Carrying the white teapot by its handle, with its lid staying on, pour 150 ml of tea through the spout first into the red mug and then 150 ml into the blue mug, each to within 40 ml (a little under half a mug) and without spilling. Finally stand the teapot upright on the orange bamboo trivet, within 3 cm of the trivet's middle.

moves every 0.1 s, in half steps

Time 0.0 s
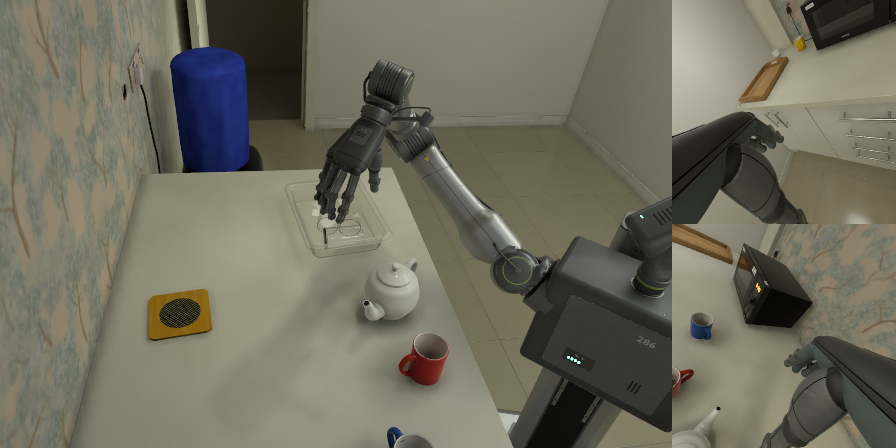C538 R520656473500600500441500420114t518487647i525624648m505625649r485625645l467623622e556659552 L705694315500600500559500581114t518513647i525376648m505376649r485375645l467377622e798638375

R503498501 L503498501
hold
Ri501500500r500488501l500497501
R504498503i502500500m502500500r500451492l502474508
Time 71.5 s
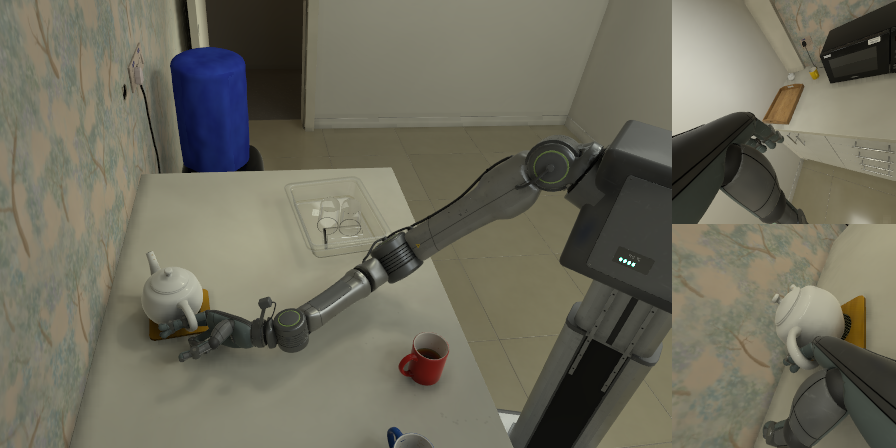C538 R428730433421503439440520578090t518516648i528625648m509622650r488548578l474546571e551714497 L705616315500600500559500581114t518513647i525376648m505376649r485375645l467377622e798560375

R501504506486504503500t500512500
Rt500507500
Rt500505500
Rt500503500
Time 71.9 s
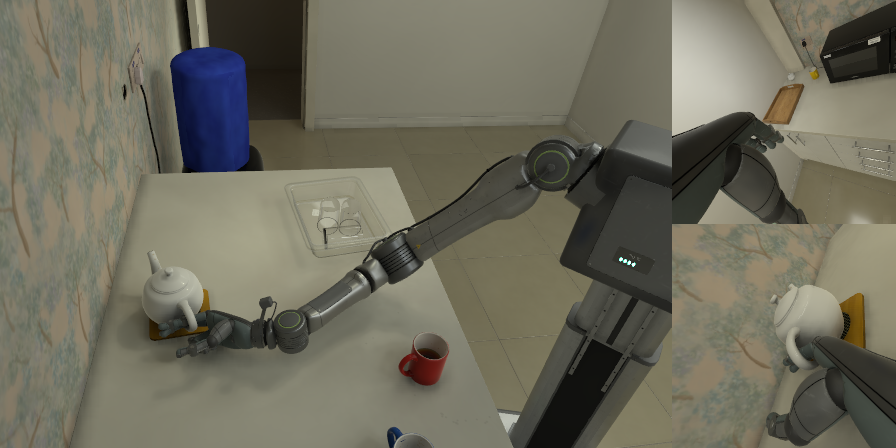C538 R428729433421500439441522578080t518525648i528625648m510622650r488548578l474546571e551714496 L705616315500600500559500581114t518513647i525376648m505376649r485375645l467377622e798560375

Rt500501500
hold
hold
Rt500499500
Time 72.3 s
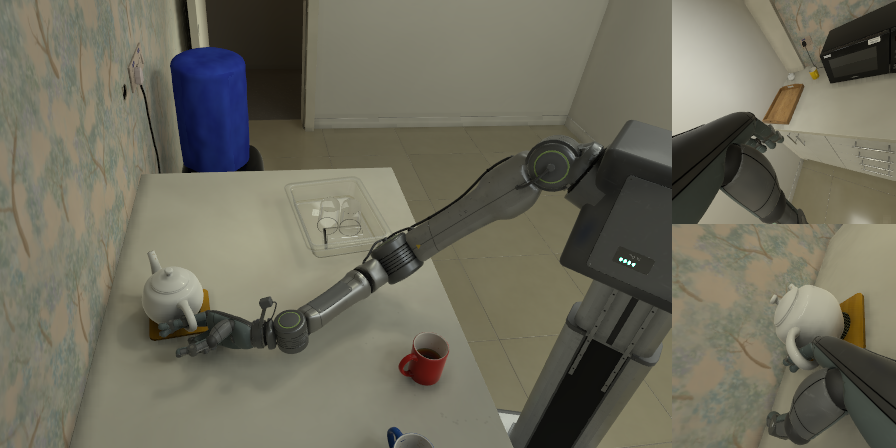C538 R428729433421500439441522578079t518526648i528625648m510622650r488548578l474546571e551714496 L705616315500600500559500581114t518513647i525376648m505376649r485375645l467377622e798560375

hold
Rt500497500i500496502m498500500
Rt501509498i500490503m498494500r500500498l501501498
Rt502522494i499484504m498487500r500500496l501500497
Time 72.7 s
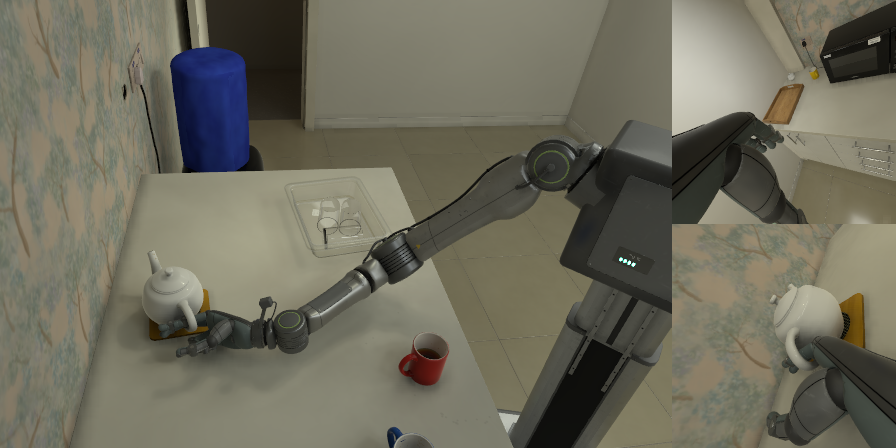C538 R428729434420500439441522578071t519529647i528619650m510618650r488548577l475547570e551714496 L705616315500600500559500581114t518513647i525376648m505376649r485375645l467377622e798560375

R502506504t503534490i499480504m497482500l501501497
Rt502525491i499485502r500500496l501500497
Rt501519493i500485498m498487498r500500497l501501497
R502500499t501510497i500487497m498488498r500500497l500501497
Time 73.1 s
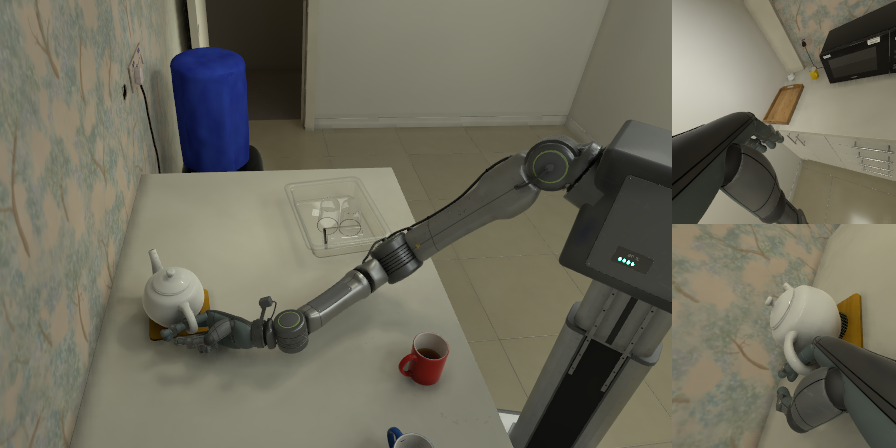C538 R428730434420500440441523578019t521560637i527595653m509600649r489548573l475547566e551714496 L705616316500600500559500581114t518513647i525376648m505376649r485375645l467377622e798560375

Rt500507499i500490496m498490498r500500497l500500497
Rt497467511i502506498m499502502r500500502l500499502 L503500501
Ri502493498m499484501l500499503
Ri501491499m499481501r500500504
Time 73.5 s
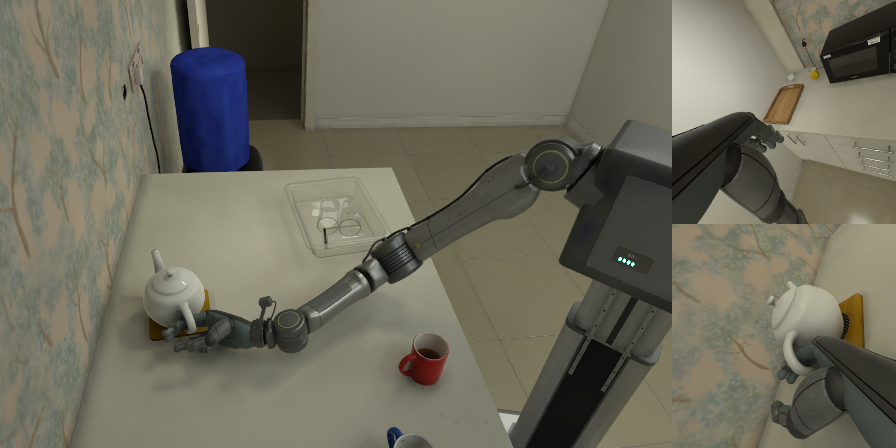C538 R428730434420500440441522578038t518535647i529590649m509592650r489548574l475547567e551714496 L705616315500600500559500581114t518513647i525376648m505376649r485375645l467377622e798560375

Ri500489499m498477499l500500502
Rm498486498r499500502l500500502
R505502497r499500503l500500502
R504502498496504500500l500500502
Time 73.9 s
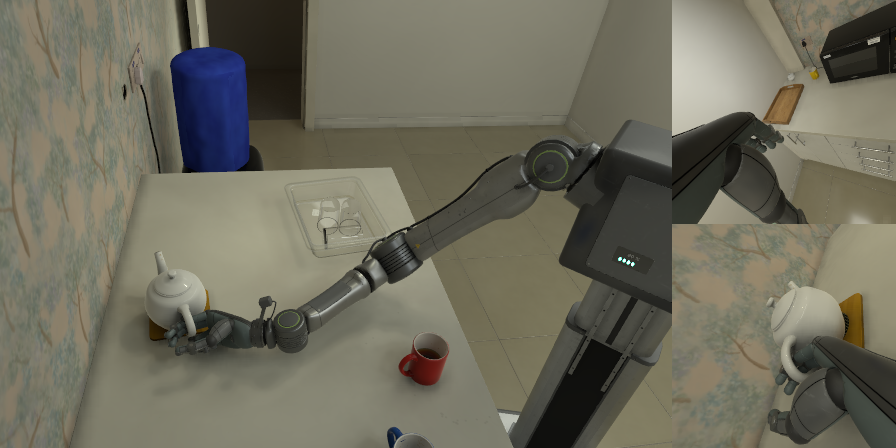C538 R428730434420500440441523578032t518529648i528582649m508576648r488548577l474547569e551714496 L705616315500600500559500581114t518513647i525376648m505376649r485375645l467377622e798560375

R499500503496510500500m499498499r500500502
R496500506493516499500m499500500l501500501
R494500510493524499500m499502500
R495502512493530499500m499503500
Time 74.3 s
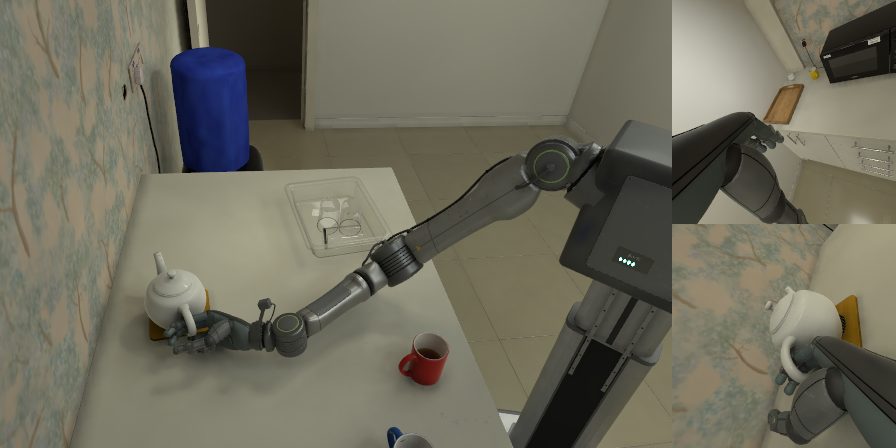C538 R427729435416499446447524582032t518529648i528582649m507576648r488548578l475547570e551714494 L705616315500600500559500581114t518513647i525376648m505376649r485375645l467377622e798560375

R497502513496536500500m499504500
R503502514497538499500m499505501 L504498503
R507502514497540499500m499505501
R509502518497538499500m499506501
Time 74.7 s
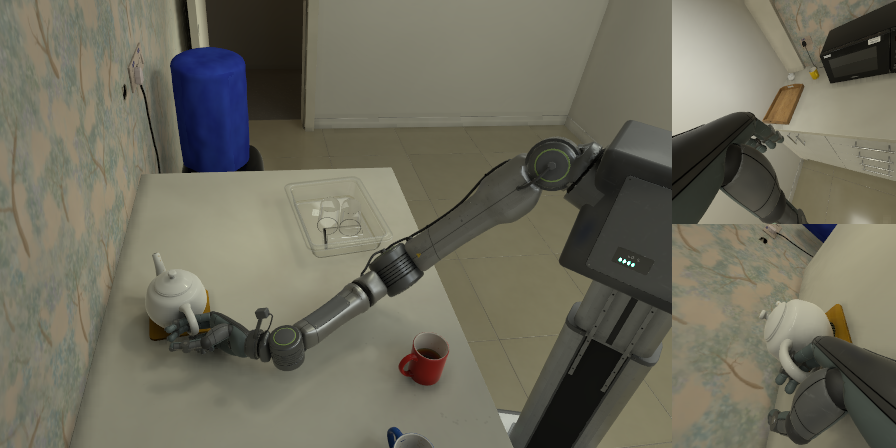C538 R426729437407499462463525590033t518529648i528582649m507578648r488548578l475547571e550713485 L705616315500600500559500581114t518513647i525376648m505376649r485375645l467377622e798560375

R509502518497534499500
R510504515497526499500m500507501
Rm500508501
R505504511
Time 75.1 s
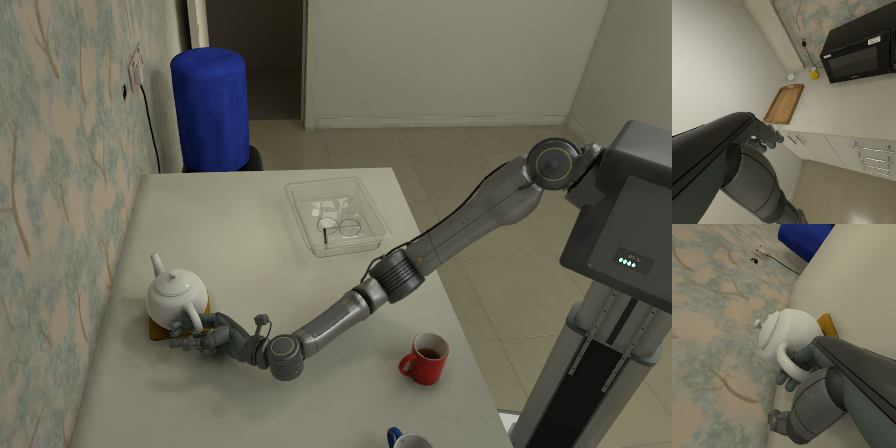C538 R427729439403499474475525593036t518529648i528582649m507583649r488548578l475547571e549712478 L705616315500600500559500581114t518513647i525376648m505376649r485375645l467377622e799561375

L500498504
hold
R501502506m500504501
hold
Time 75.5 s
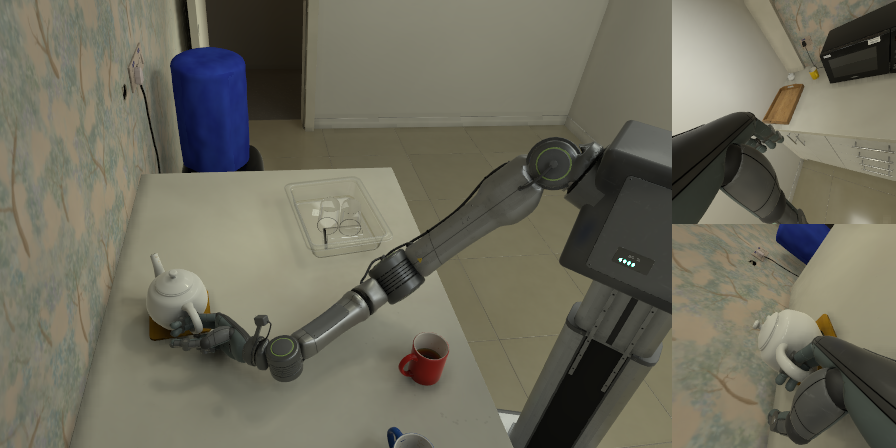C538 R427729439403499475476526594036t518529648i528582649m507583649r488548578l475547571e549712477 L705616315500600500559500581114t518513647i525376648m505376649r485375645l467377622e798560375

R504500507500500500500
R508498507504498498500m501503500
R514498511505500497500
R522498516505504497500
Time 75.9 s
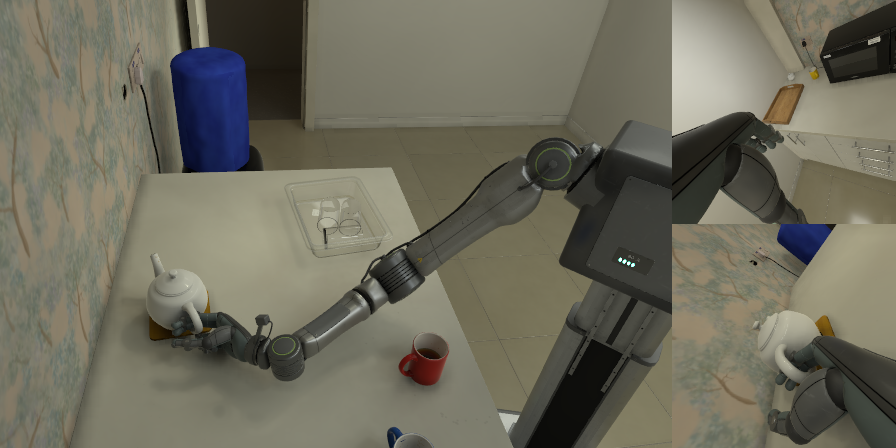C538 R428730440403500475476525594036t518529648i528582649m508584649r488548578l475547571e550713478 L705616315500600500559500581114t518513647i525376648m505376649r485375645l467377622e798560375

R524498521504512498500
R525498523502522499500m500501500
R523498524498526501500
R526498525497524504500 L504500503
